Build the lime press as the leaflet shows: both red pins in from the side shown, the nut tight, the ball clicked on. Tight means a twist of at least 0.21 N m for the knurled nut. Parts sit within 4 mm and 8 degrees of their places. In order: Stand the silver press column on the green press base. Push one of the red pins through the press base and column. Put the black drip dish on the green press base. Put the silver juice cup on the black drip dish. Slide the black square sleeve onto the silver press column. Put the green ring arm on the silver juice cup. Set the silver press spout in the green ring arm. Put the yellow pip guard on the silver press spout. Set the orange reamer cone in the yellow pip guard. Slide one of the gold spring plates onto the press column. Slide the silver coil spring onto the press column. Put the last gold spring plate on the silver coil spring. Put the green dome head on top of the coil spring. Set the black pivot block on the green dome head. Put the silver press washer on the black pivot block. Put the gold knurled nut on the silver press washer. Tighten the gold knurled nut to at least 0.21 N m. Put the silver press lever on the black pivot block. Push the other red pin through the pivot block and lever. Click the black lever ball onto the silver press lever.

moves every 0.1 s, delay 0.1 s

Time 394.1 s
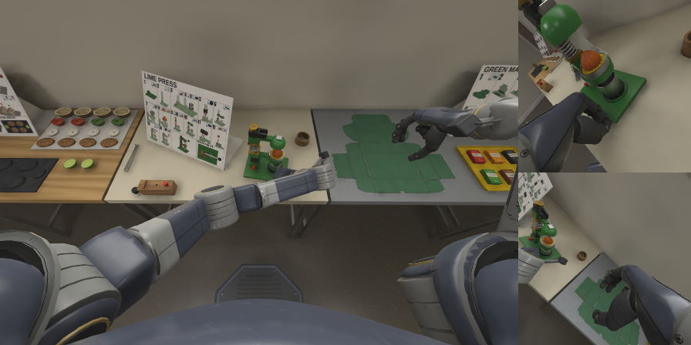C558 R589592325500600501482499598042t515518624i524575625m506576625r491540566l479539560e613599253 L524669341504600506583500444000t515452622i520447626m506453624r490457556l478458551e473608292 E500558

hold
hold
hold
hold
hold
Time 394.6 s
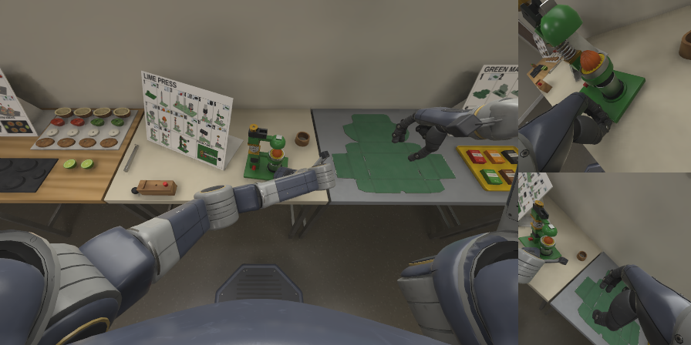C558 R589592325500600501482500598042t515518624i524575625m506576625r491540566l479539560e613599253 L524669341505600507583500444000t515452622i521447626m506453624r490457556l478458551e473608292 E500558

hold
hold
hold
hold
hold
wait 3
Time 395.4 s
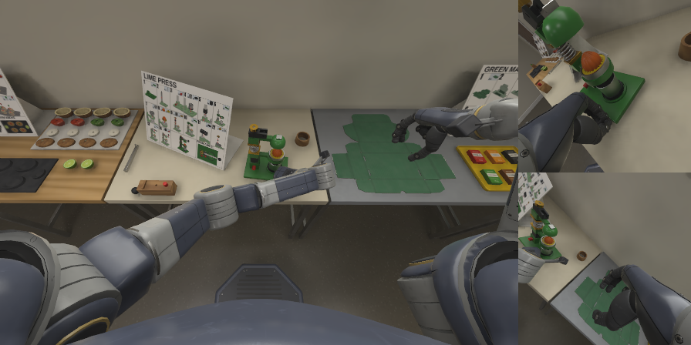C558 R589592325500600501482500598042t515518624i524575625m506576625r491540566l479539560e613599253 L524669342505600507583500444000t515452622i521447626m506453624r490457556l478458551e473608292 E500558

hold
hold
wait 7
L501499501500498500500
L504499503500496500500
L505499505501495500500
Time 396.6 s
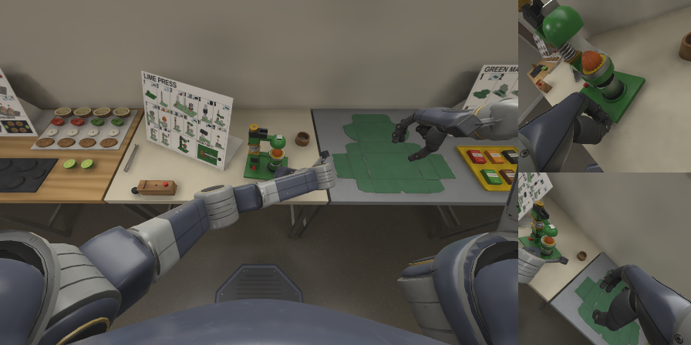C558 R589592325500600501482499598042t515518624i524575625m506576625r491540566l479539560e613599253 L524669342505600507583500445000t515452622i521446626m506453624r490457556l478458551e473607292 E500558

L506499506501496499500
L505499506501498499500i499519491
hold
hold
hold
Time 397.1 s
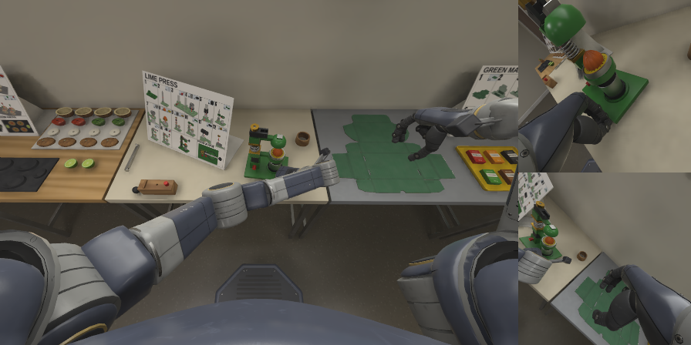C558 R589592326500600501482499598042t515518624i524575625m506576625r491540566l479539560e613599254 L526669343503600507587501451000t516452622i521447625m506453624r490457556l478458551e479605293 E500558

L502501504i497517492
L501503503
L500504502
L500504500i494512494
L499503495i494510495
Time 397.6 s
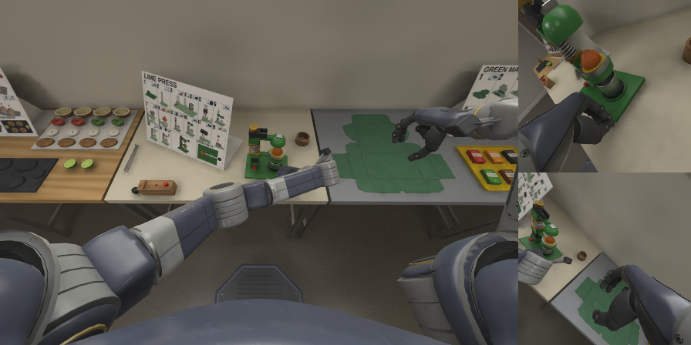C558 R589592325500600501482499598042t515518624i524575625m506576625r491540566l479539560e613599253 L526669344504600508587500450000t516451621i526452624m506453624r490457556l478458551e479604293 E500558

L498501490
L497497488i495514493
L497497488
L498498492
hold
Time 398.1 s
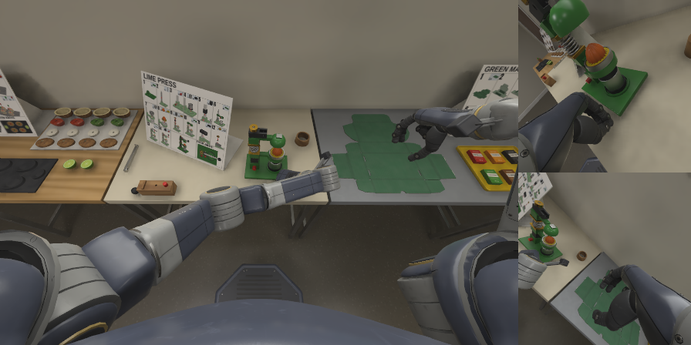C558 R588592325500600501482500598042t515518624i524575625m506576625r491540566l479539560e613599252 L526670339504600508587500450000t516451621i524449625m506453624r490457556l478458551e476607291 E500558

Li496516492
hold
L499497498
L498490494e496498504
L498481490
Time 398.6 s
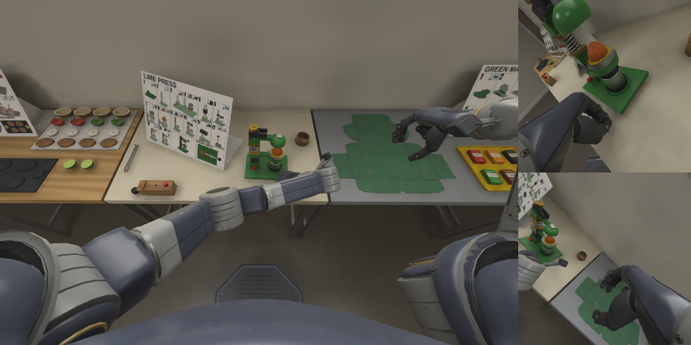C558 R589592325500600500482500598042t515518624i524575625m506576625r491540566l479539560e613599252 L526669338504600508587500450000t516451621i521446626m506453624r490457556l478458551e476607291 E500558

L498475488
L498473488
L499467492
L500463496
L499471499
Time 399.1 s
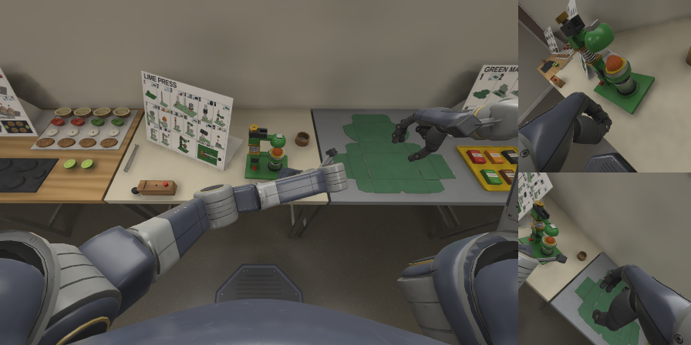C558 R589592325500600501482499598042t515518624i524575625m506576625r491540566l479539560e613599253 L525656333505600508587500450000t516451621i521446626m506453624r490457556l478458551e472607293 E500558

L498483500
L499492500
hold
hold
hold
